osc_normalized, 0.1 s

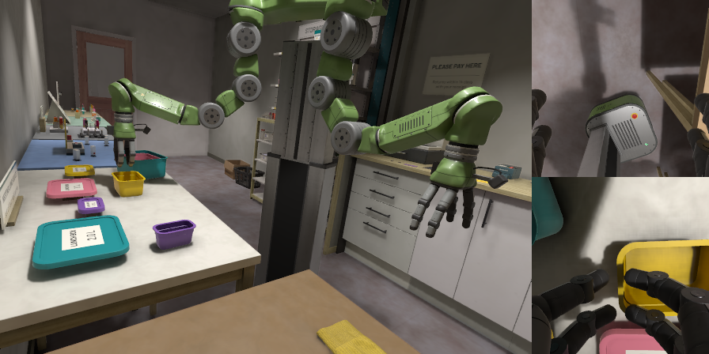R 399 -449 95, 0 0 -100, 30 95 0, 12, tips 19 -17 145, 18 12 145, -18 12 145, -18 -12 145. L 215 551 136, 0 0 -100, 92 -40 0, 126, tips 18 74 147, 18 -74 147, -18 -74 147, -18 74 147. Base. Camera 956 564 357, -80 -55 -24, -58 81 10

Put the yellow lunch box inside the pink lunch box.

[-0.005, 0.004, -0.004, 0.000, 0.006, -0.002, 0.69, 0.000, 0.011, -0.004, 0.000, 0.000, 0.000, 0.000, 0.000, 0.000, 0.000, 0.000, 0.000, 0.000, 0.000, 0.000, 0.000, 0.000, 0.000, -1.00, 0.000, 0.000, 0.000, 0.000, 0.000, 0.000, 0.000, 0.000, 0.000, 0.000, 0.000, 0.000, 0.000, 0.000, 0.000]
